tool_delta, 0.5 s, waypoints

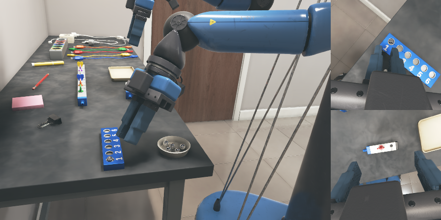R -91 134 832, -27 96 -4, -17 0 99, 94. L -55 249 439, -41 81 -42, -69 2 72, 15. Camera 1049, 2 40 91, 100 -6 0

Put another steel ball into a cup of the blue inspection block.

R500500500 L424474450501506508500
